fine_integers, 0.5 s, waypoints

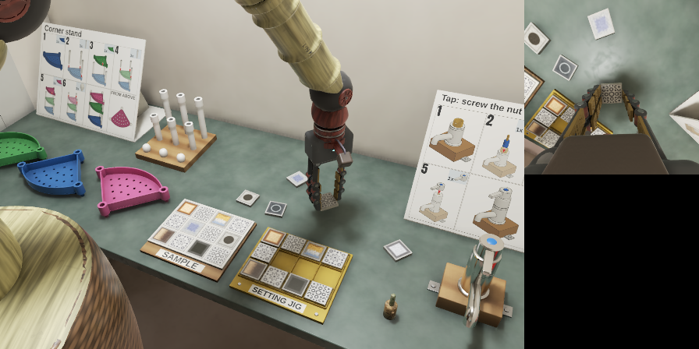R 487 -495 63, 2 0 -100, 38 -92 1, 43. Camera -285 -439 773, 76 9 -64, 7 -100 -6
48654,-49532,6265,30736,6154,219,4338

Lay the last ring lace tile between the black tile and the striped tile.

35595,-45850,5857,31277,-3062,-10,3850
